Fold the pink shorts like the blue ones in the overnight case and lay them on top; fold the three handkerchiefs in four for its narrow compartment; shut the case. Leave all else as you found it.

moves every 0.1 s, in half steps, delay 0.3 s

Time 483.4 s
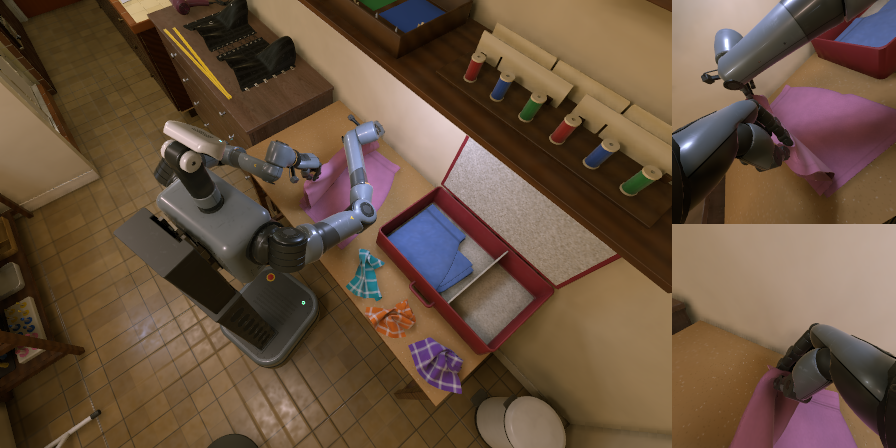C562 R535767501472590533576500565000t516533623i524548624m506548622r486543556e519726380 L478748434497600505416500446000t514456621i524445624m506455563r486458557e386742458

R515518484508500507500 L520530475502502501500
R515518486508500507500 L520532475503502503500
R513518485508500507500 L520530475503504503500
R513518485507500506500 L517530476504504501500
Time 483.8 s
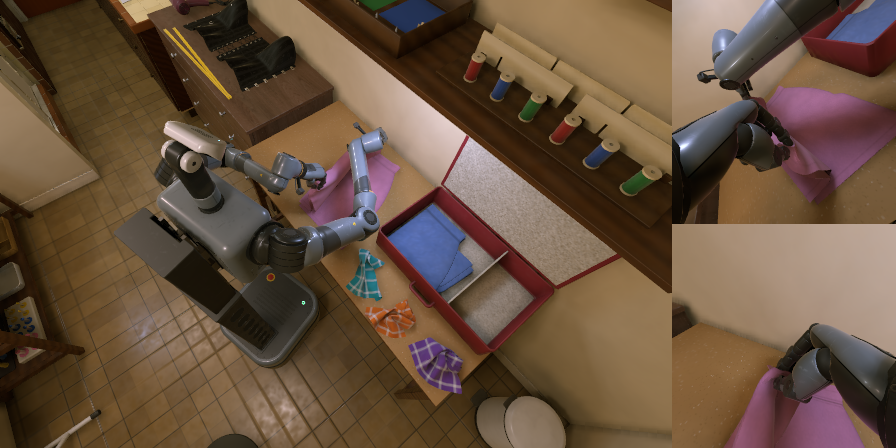C562 R538771498467586538576500565000t516532623i524548624m506548622r486543556e521729374 L482755429496600508415501447000t514456621i524445624m506455563r486458557e391743457

R513518483507500506500 L517530476504502501500
R513518485508500507500 L520530475504502501500
R512518487508500507500 L519528476502502501500
R509512490 L511518484
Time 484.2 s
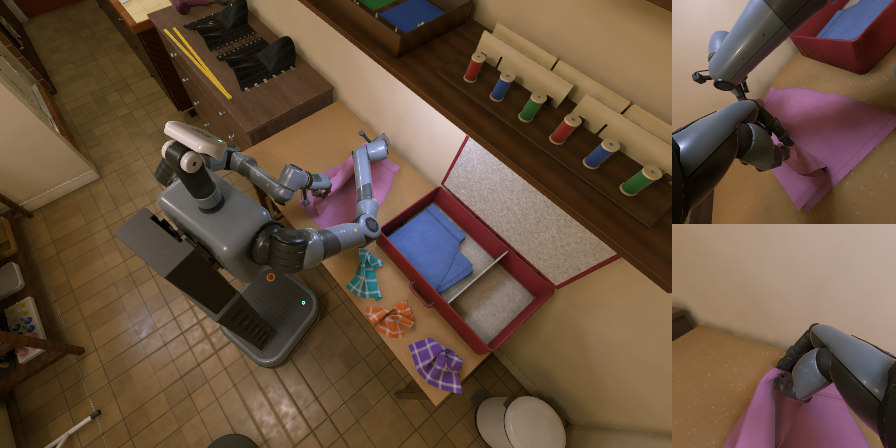C562 R540775495463582543576500565000t516532623i524548624m506548622r486543556e522733370 L487762424494599511414500449000t514456621i524445624m506455563r486458557e396744455

L502506494500502500500
hold
L498498501500500500500
hold
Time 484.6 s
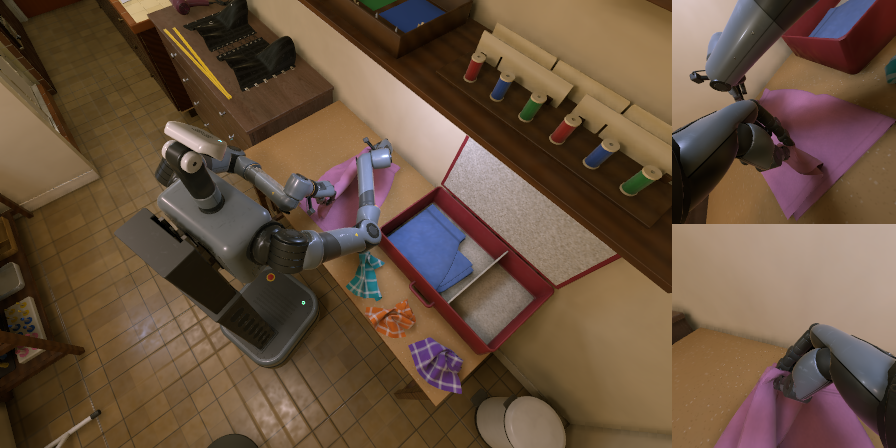C562 R543778492460579546576500565000t516532623i524548624m506548622r486543556e522735366 L490767420493599512413500450000t514456621i524445624m506455563r486458557e400745452

hold
hold
hold
R500500500
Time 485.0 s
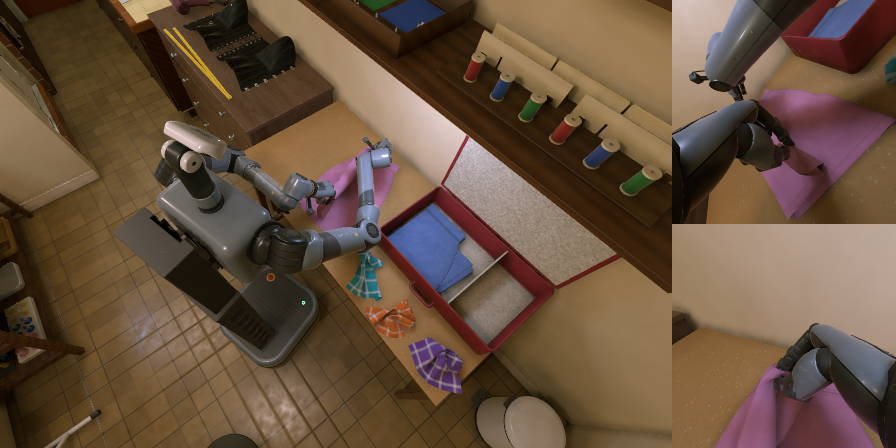C562 R542778492460579546576500565000t516532623i524548624m506548622r486543556e522735366 L490767420493599512413500450000t514456621i524445624m506455563r486458557e400745452

R502500499
hold
hold
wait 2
R504506493503500503500 L507512490
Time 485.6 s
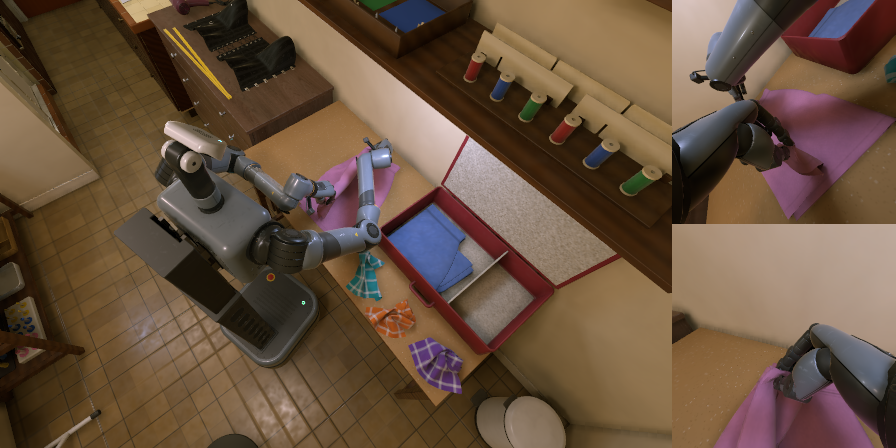C562 R543778492460579546576500565000t516532623i524548624m506548622r486543556e522735366 L490767420493599512413500450000t514456621i524445624m506455563r486458557e400745452

R511510484507500506500 L516522480502502501500
R514514481507500506500 L519526476
R513514483507500506500 L519526476502502501500e522498490
R513514483507500506500 L519524476
R513514483508500507500 L519524478500502500500
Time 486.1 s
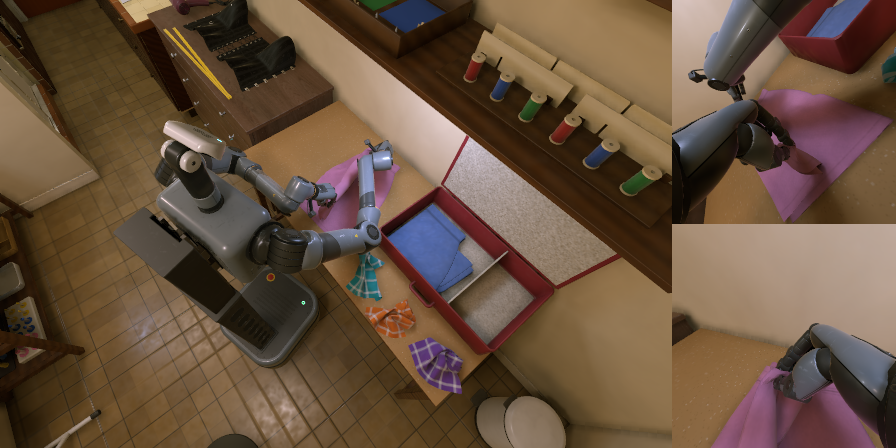C562 R544779491458577548576500565000t516532623i524548624m506548622r486543556e523736364 L492769418493599513413500451000t514456621i524445624m506455563r486458557e401746451

R511514484508500507500 L517524476499502502500
R511514482507500506500 L517524476501502502500
R513514483507500506500 L519526478502502501500
R513512483507500506500 L519526478
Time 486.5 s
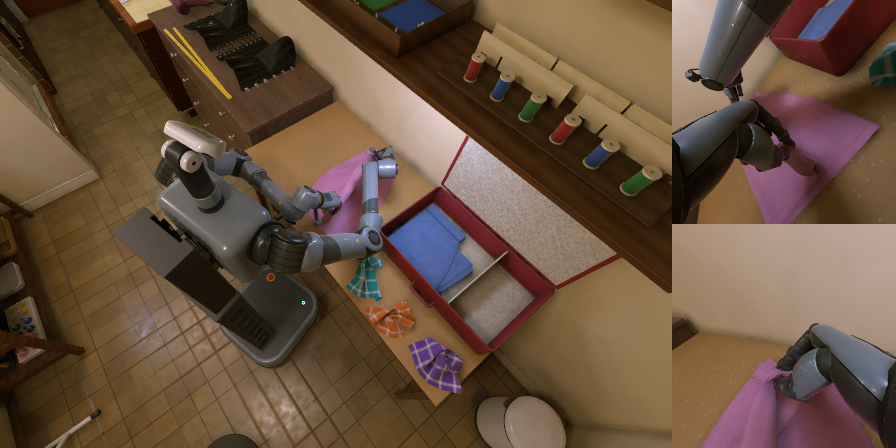C562 R547782487455572552576500565000t516532623i524548624m506548622r486543556e524737360 L496775413493599514412500452000t514456621i524445624m506455563r486458557e406746448

R511514484507500506500 L517526478502504501500
R509516484507500506500 L515524477
R509516484507500504500e507494490 L515524477502502501500
R509514484505500504500e509492492 L514526479502502501500
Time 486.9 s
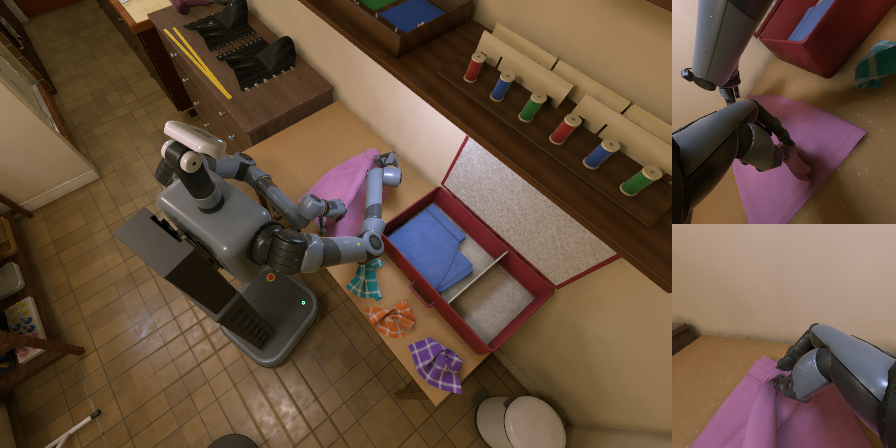C562 R549785483451567556576500565000t516532623i524548624m506548622r486543556e524738357 L501781408492599515412500453000t514456621i524445624m506455563r486458557e410747444

R508514486505500506500e506496493 L516526480
R508516486507500506500 L516526480502504501500
R510514486507500506500 L516524480
R510514486505500504500 L514522479
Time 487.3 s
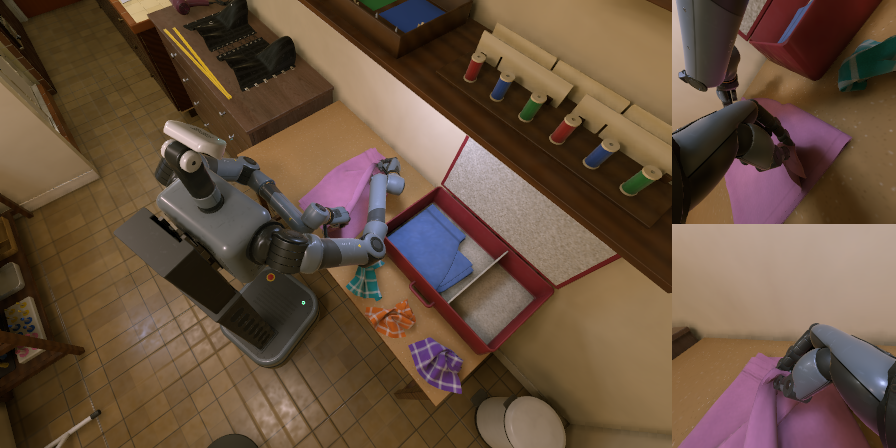C562 R551789480449563559576500565000t516532623i524548624m506548622r486543556e526737354 L504786403491598517411500455000t514456621i524445624m506455563r486458557e414748440

R505508491 L508514488500502500500
hold
L498500499
R499500502499500502500
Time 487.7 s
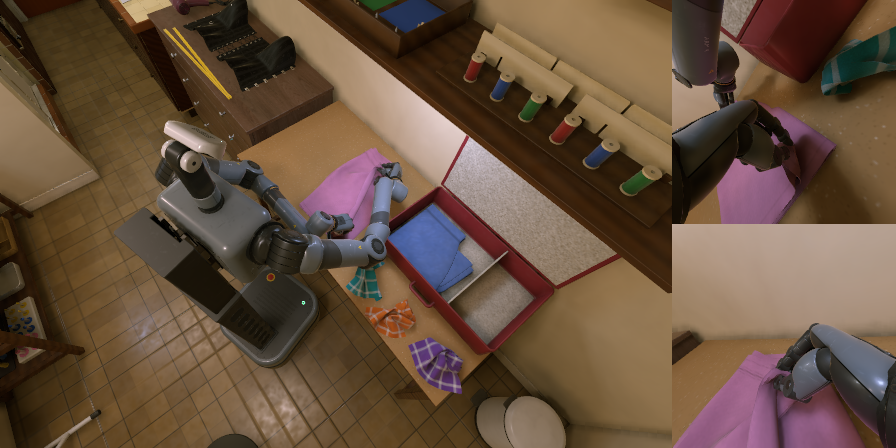C562 R553792477447558562576500565000t516532623i524548624m506548622r486543556e526738353 L508792399490598518410500456000t514455621i524445624m506455563r486458557e418749436

R500500500
hold
Li499515493
L501500498t504498499i499506497m500501503r500500502
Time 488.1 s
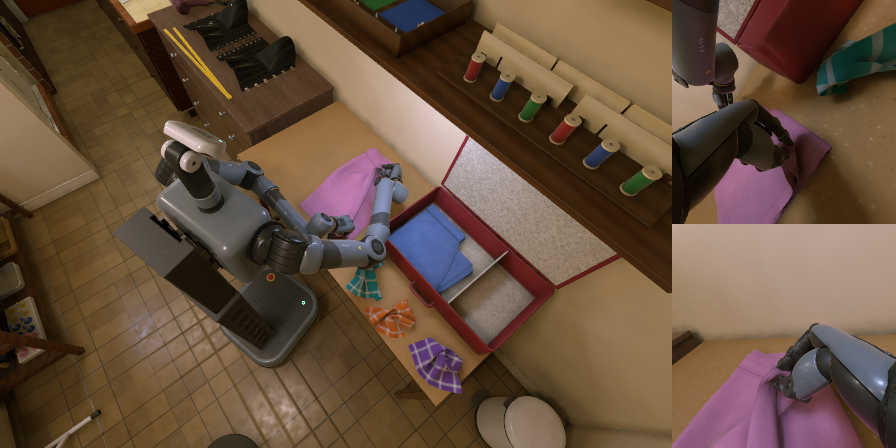C562 R553792477446557562576500565000t516532623i524548624m506548622r486543556e526738353 L508792399491598519410500457000t514455621i524445624m506455563r486458557e418749436

L502502494t503517502i501489500m500502507r500502506
L502504492t503529502i502478501m500500508r500502507
L502502494t502530501i502476501m500499507r500501506
L504502495t500518500i501486500m500500506r500500505
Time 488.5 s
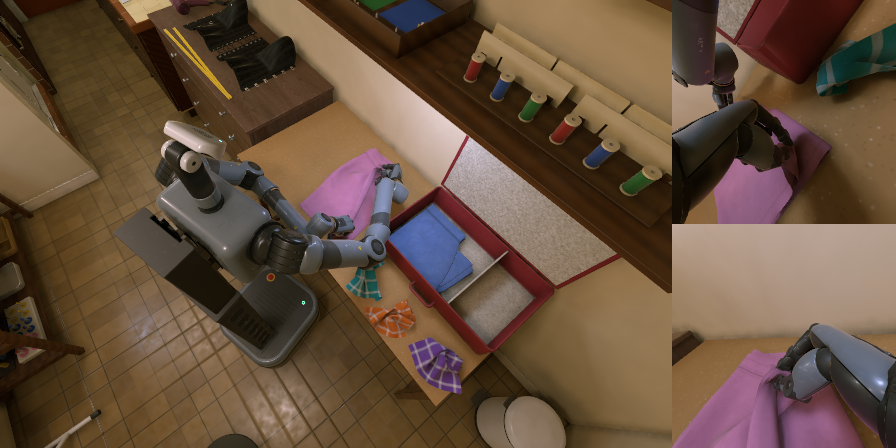C562 R553792477446557562576501565000t516532623i524548624m506548622r486543556e526738353 L508793398491598519410500457000t514457621i524444624m506456565r487458558e418749436

L504502495t500507500i500495500e509494498
L504502493
L504502493
L503502490t500499500
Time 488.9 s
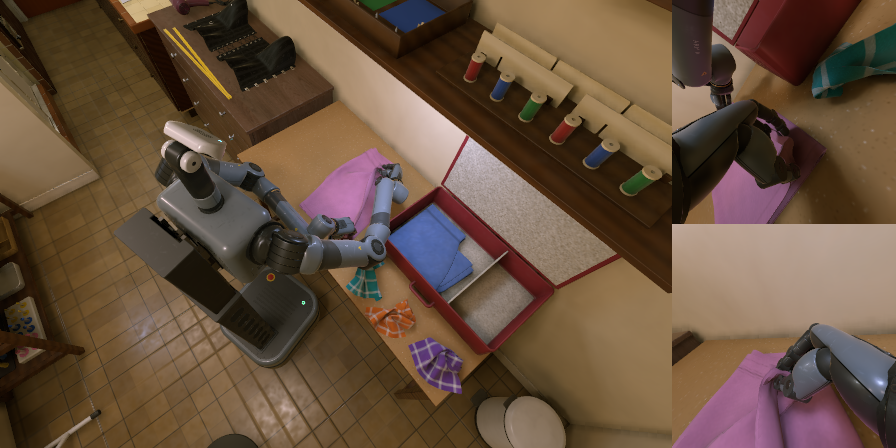C562 R553792477446557562576501565000t516532623i524548624m506548622r486543556e526738353 L509793397491598518410499457031t517486623i526421625m506456574r487460566e419749435

L503502490
L505500491
L508498488
L508496488e514492494
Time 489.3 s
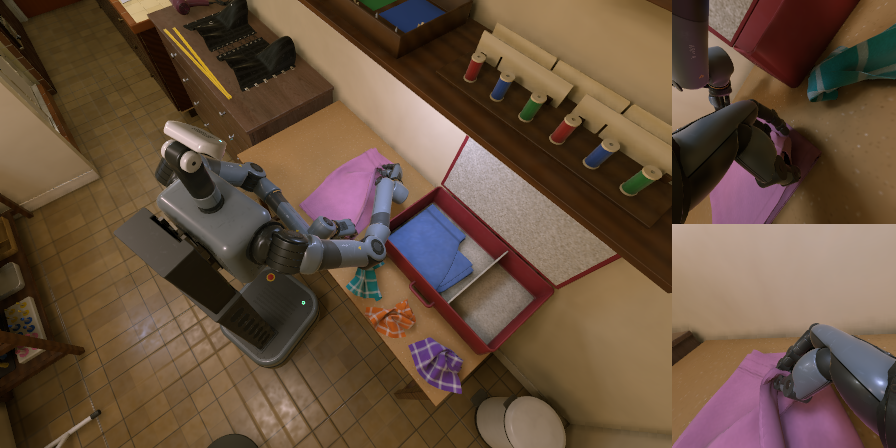C562 R553792477446557562576501565000t516532623i524548624m506548622r486543556e526738353 L510794395491598518410500457032t517487623i527420625m506457575r487459567e420748434

L508496488e517486499
L508496488e517486499
L508494488e517486499
L503488490e516484503
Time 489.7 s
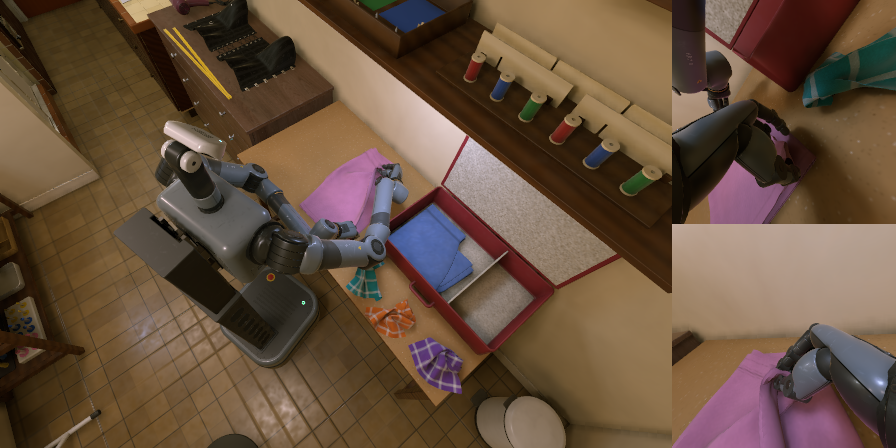C562 R553792477446557562576501565000t516532623i524548624m506548622r486543556e526738353 L511793392491598518410499457031t517486623i527420625m506457575r487459567e422747432

L502480494e514482508
L501476496e514482508
L501474496e514482508
L499474496500498500500e514480508
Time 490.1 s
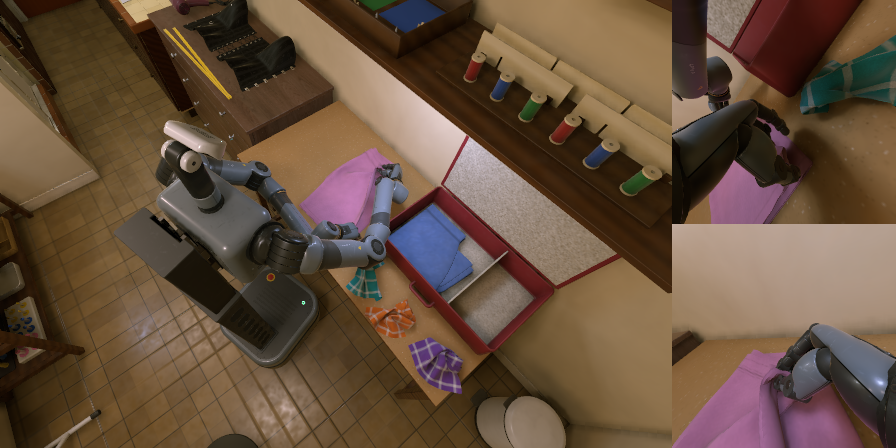C562 R553792477446557562576501565000t516532623i524548624m506548622r486543556e526738353 L513791390491598519410500457031t517486623i527420625m506457575r487459567e426744432

L499478496e513482506
L501486496e508488502
hold
hold
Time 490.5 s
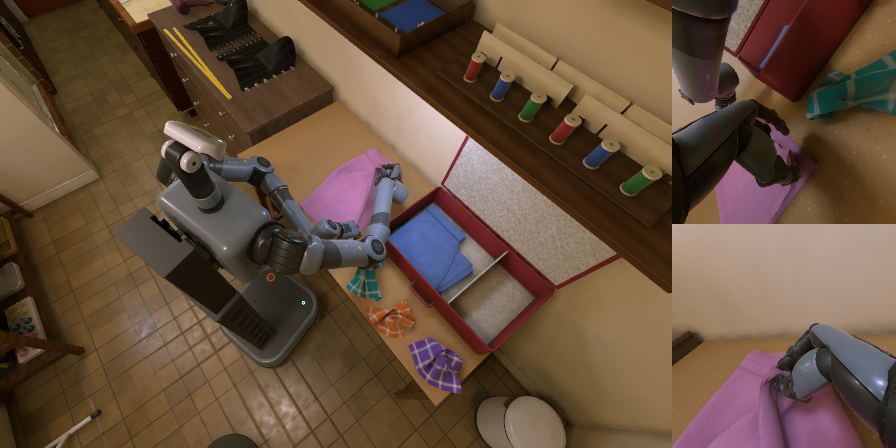C562 R553792477446557562576501565000t516532623i524548624m506548622r486543556e526738353 L513786389491598518410500456031t517486623i527420625m506457575r487459567e429740434

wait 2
R508500502
R513502504
R515502504
R513502504
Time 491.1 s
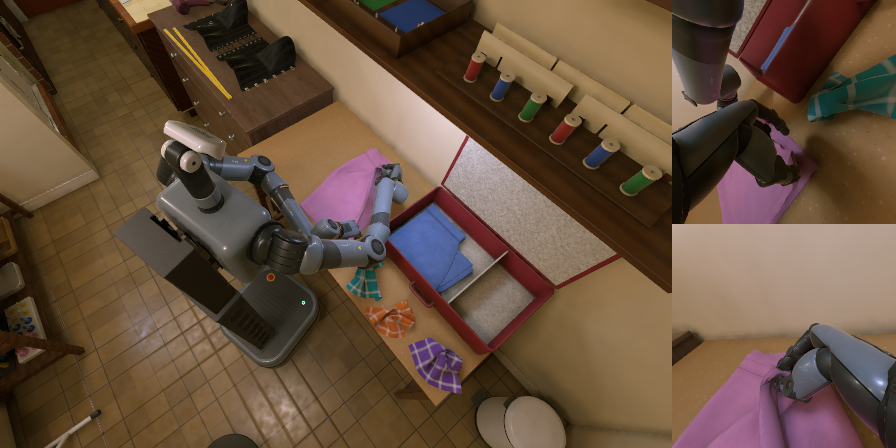C562 R553792477446557562576501565000t516532623i524548624m506548622r486543556e526738353 L513785388491598518410500456031t517486623i527420625m506457575r487459567e430738435

hold
R502500501
hold
hold
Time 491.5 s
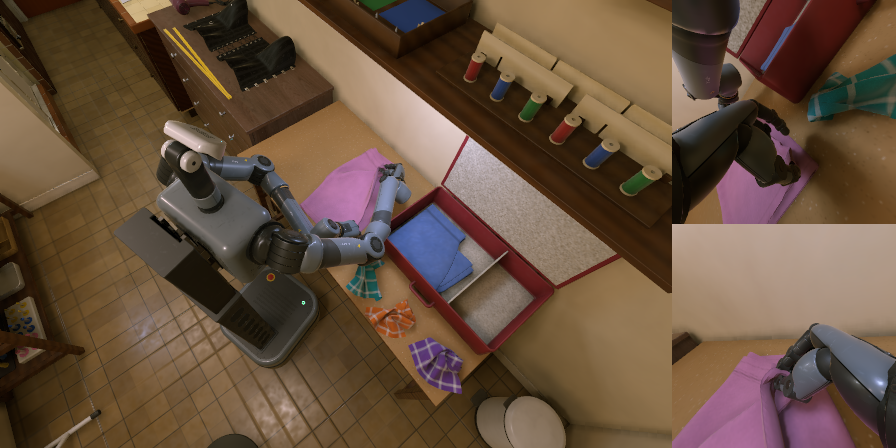C562 R556793477446557562576501565000t516532623i524548624m506548622r486543556e525738356 L513785388491598518410500456031t517486623i527420625m506457575r487459567e430738435

R502500501t505532487i499483492
R502502499t503521493i500495497m500500498r500499502
R504502499t502497500i502517502m500518502r500499505
R505502497t501479501i503531501m500529502r500497507
R507500496499500498500t501474501i503531500m500532502r500498507
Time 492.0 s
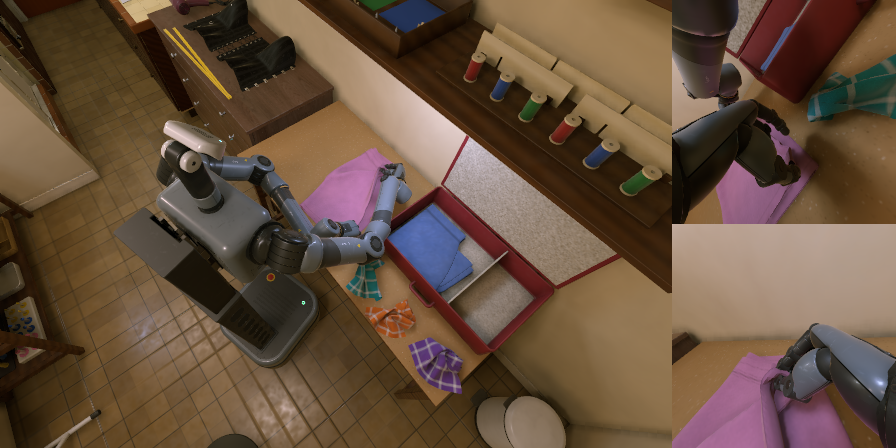C562 R557793477446557562576501565000t516533623i524548624m506548622r486543556e525738357 L513785388491598518410500456031t517486623i527420625m506457575r487459567e430738435

R509504492495500494500t500480500i502519499m500520501r500499505
R508502494495500494500t500493499i501508499m500508500r500500503
R508500494495500494500t500499500
R511498491492500491500
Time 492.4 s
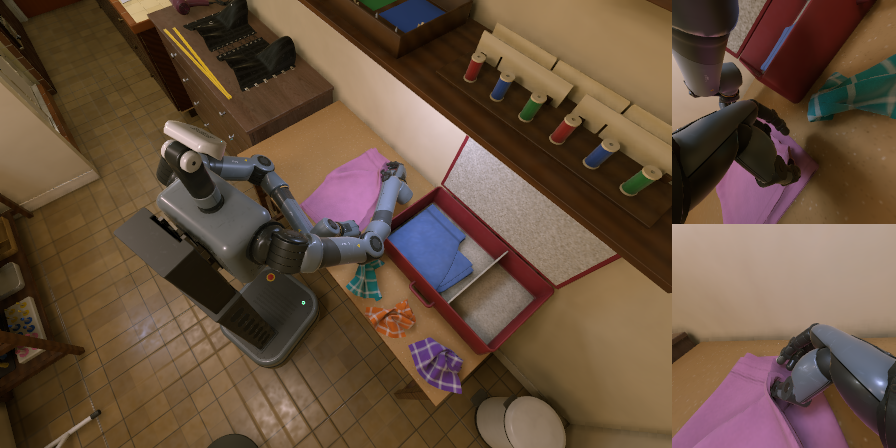C562 R558793477446558562576501565041t517517624i526575626m506575625r487540563e524738357 L513785388491598518410500456031t517486623i527420625m506457575r487459567e430738435

R509496490490500491500e517478490
R509494490488500490500e517478490
R509492490488500490500e515482492
R509494490488500490500
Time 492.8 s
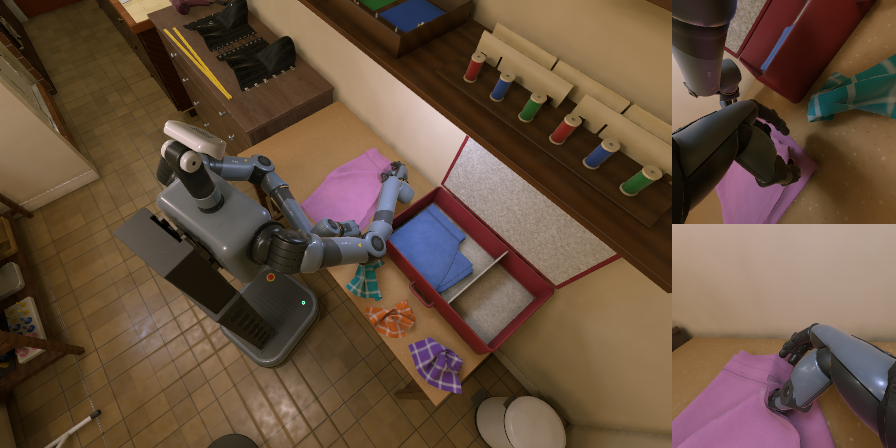C562 R560794475450563559576500565056t517510624i527583625m506583625r487540566e526736356 L513785388491598518410500456031t517486623i527420625m506457575r487459567e430738435

R509490492489500488500
R502480492487500488500
R495472490483500487500
R493466490483500487500
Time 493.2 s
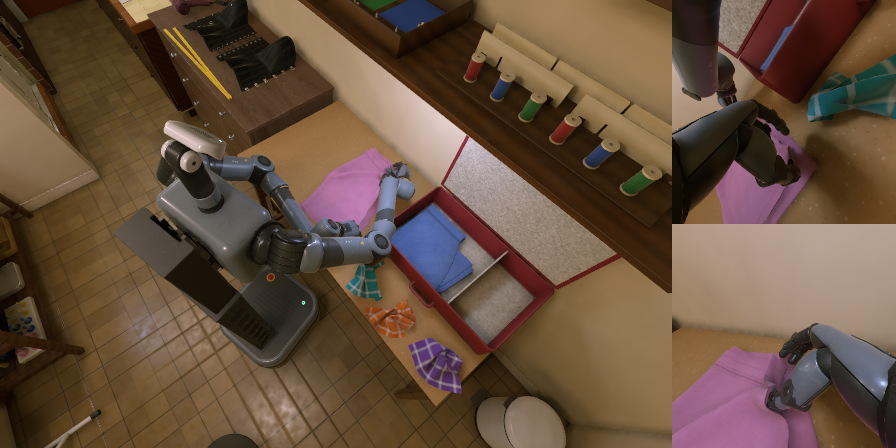C562 R563793473455572553576500565056t517511624i527583625m506583625r487540566e529732354 L513785388491598518410500456031t517486623i527420625m506457575r487459567e430738435

R492464491484500485500
R494464492484500485500
R492466491483500487500
R492466491482500484500
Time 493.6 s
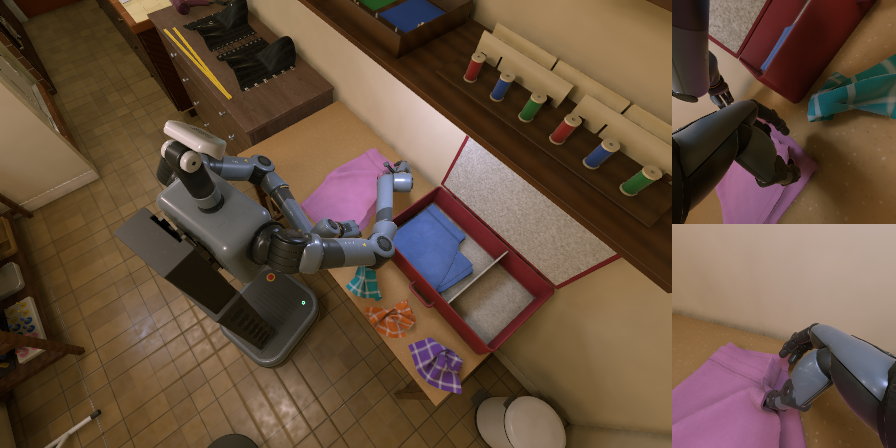C562 R562787470462582544576500565056t517511624i527583625m506583625r487540566e531729350 L513785388491598518410500456031t517486623i527420625m506457575r487459567e430738435

R492468491483498487500
R497480495490498493500
R498494499497500497500
hold
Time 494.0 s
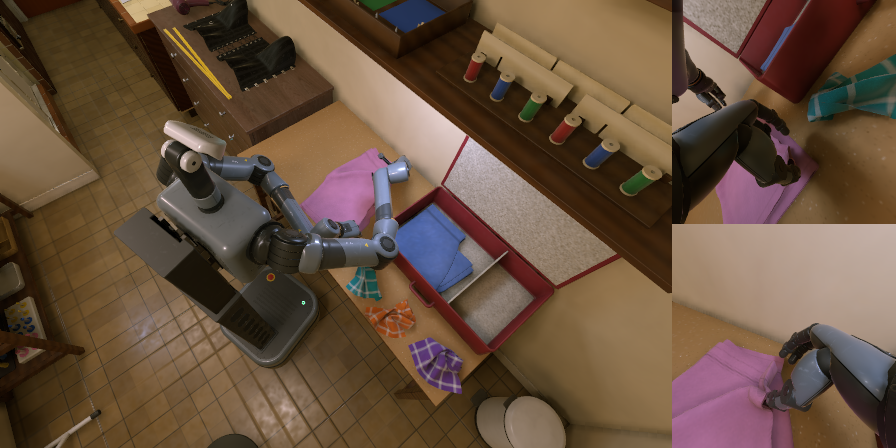C562 R561780468473590533576500565056t517511624i527583625m506583625r487540566e534726349 L513785388491598518410500456031t517486623i527420625m506457575r487459567e430738435

hold
R491502504496498499500t500497500i500502500m500503500 L496500505498500501500
R483504508490498497500t500492500i501508500m500508500 L493500508493500502500e497490518
R481506509489498495500t500487500i501513500m500513500 L491500508493500502500e498486522
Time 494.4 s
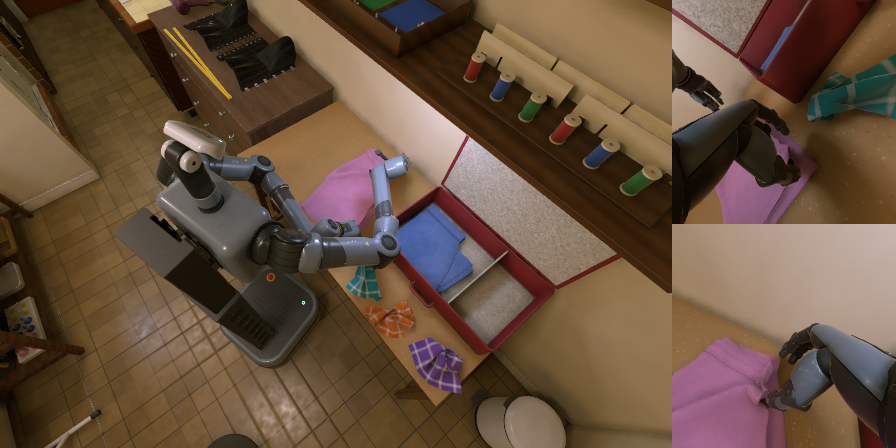C562 R561777467476593528576500565056t517511624i527583625m506583625r487540566e534724349 L513785388491598518410500456031t517486623i527420625m506457575r487459567e430738435

R483506510489498495500t500484499i501516500m500516500 L493500508493500502500e496488520
R483506510488498497500t500484498i501515499m500516500 L493498508491498504500e493494517
R483506510488498497500 L493498508491498504500
R481506509489498495500 L492500506491500504500
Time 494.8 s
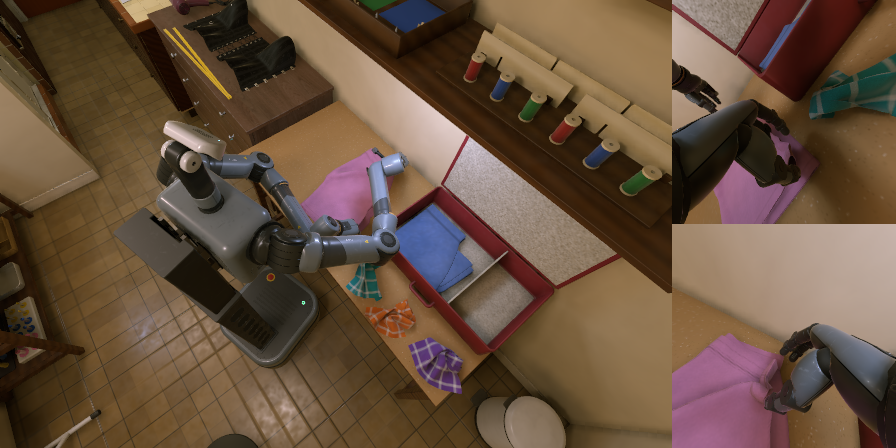C562 R558778468478595523575501566071t517503624i528591625m506591625r487540566e534724352 L512785390490598515410497456031t517486623i527420625m506457575r487459567e429737437

R481504509489498495500 L493500508493500502500
R481506509488498497500 L493500508493500502500
R481508507488498497500 L492500506493498504500
R481506509489498495500e495490524 L492500506491498504500
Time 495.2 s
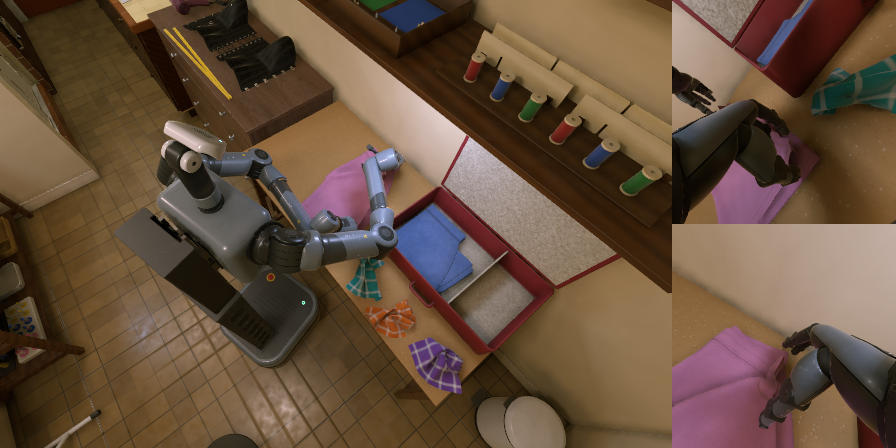C562 R555780470480597515574505567096t517487622i529606624m506606625r487540566e533723357 L510785391487599508410492456031t517486623i527420625m506457575r487459567e427737441

R483506510489498495500 L494498507491500502500
R483506510489498495500 L493500508493500502500
R481506509488498497500 L491500508493500504500
R481506509488498497500 L494498507491498504500
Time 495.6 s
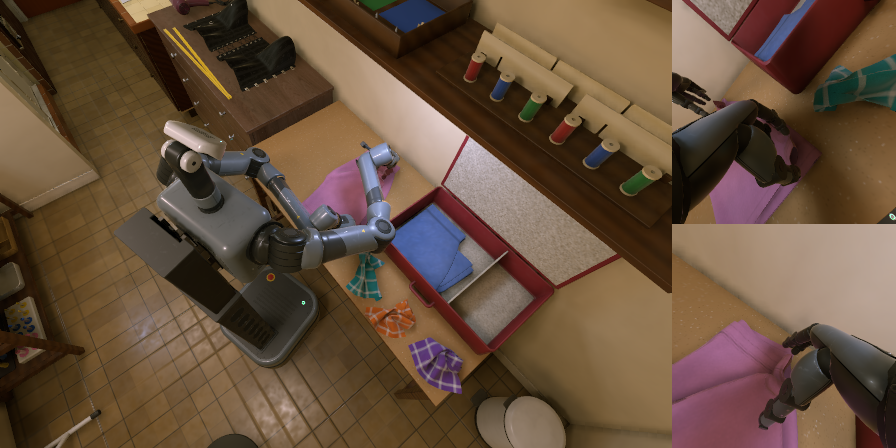C562 R551782472483598506573508568096t517487622i529606624m506607625r487540566e531722362 L509785392485599502411487456031t517486623i527420625m506457575r487459567e425737443

R483506510489500495500 L493500508491498502500
R481506509489498495500 L491500508493500502500
R483506510490498497500 L494500507493500502500
R488514505494500498500 L496506505
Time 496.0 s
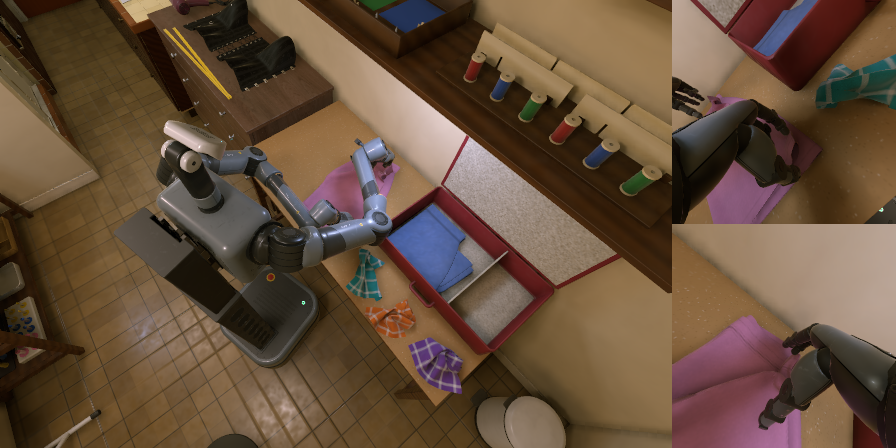C562 R547783473486599497573512568096t517487622i529606624m506607625r487540566e529721368 L507785394483598496411483457031t517486623i527420625m506457575r487459567e422738444

R498518499 L498512501
R501520498 L500514500
R502520499 L501514498
R501522498 L499514498
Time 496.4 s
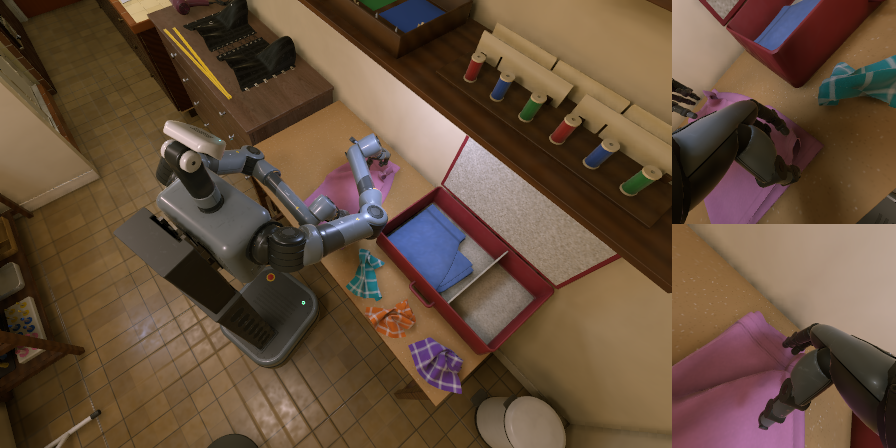C562 R543785475489599490573514567096t517487622i529606624m506607625r487540566e526722372 L506785395482598491412480458031t517486623i527420625m506457575r487459567e419739446

R501522498 L498514499
R501520498 L499514502
R501518498 L500514500
R504512493 L500510500
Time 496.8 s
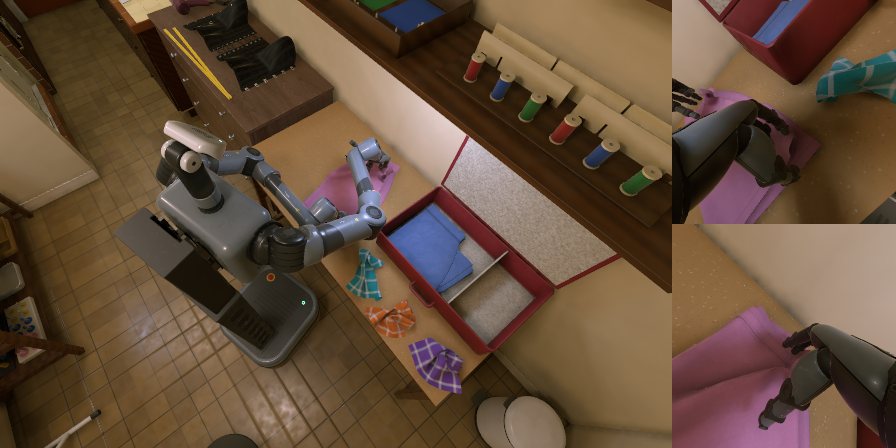C562 R544790475489599490573514567096t517487622i529606624m506607625r487540566e525723373 L506789395482598492412480458031t517486623i527420625m506457575r487459567e419740445

R510504488 L500506500
R513500485 L500504500
R510502486 L498504499
R510502486 L498504499
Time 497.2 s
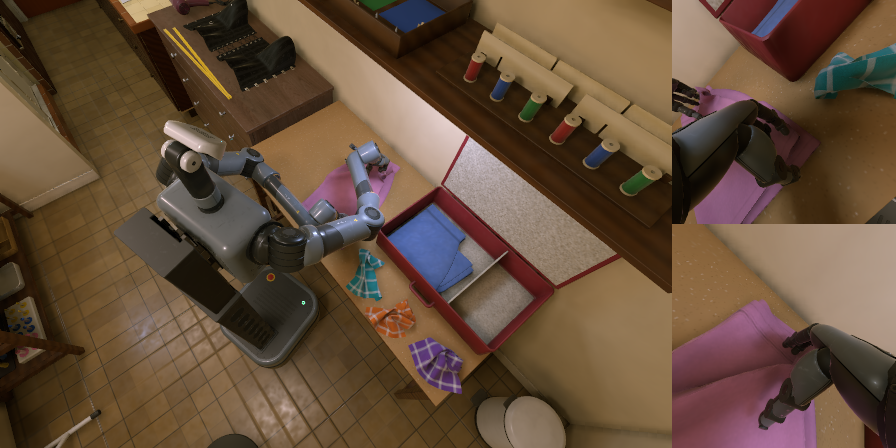C562 R544794474489599490573514567096t517487622i529606624m506607625r487540566e525725372 L506791395482598492412480458031t517486623i527420625m506457575r487459567e419741445

R510500486 L500506500
R510500486 L500506500
R510500486 L500504500
R507500492 L500502500
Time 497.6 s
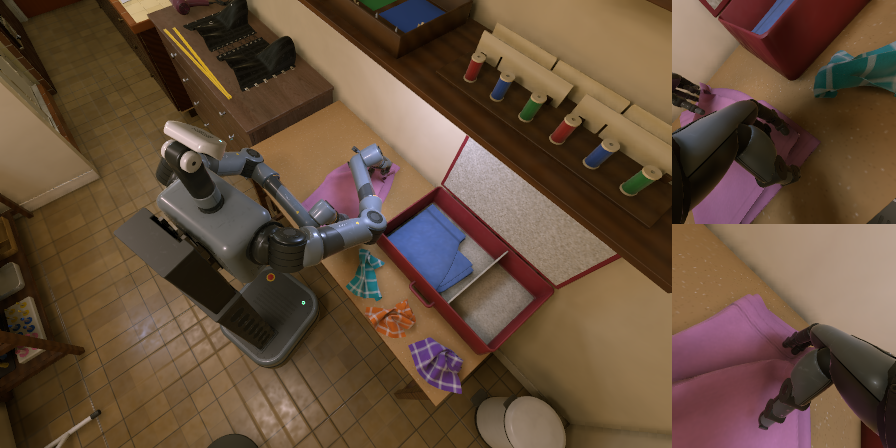C562 R547794471489599491573514567096t517487622i529606624m506607625r487540566e526725369 L506792395482598492412480458031t517486623i527420625m506457575r487459567e418741445

hold
hold
hold
hold
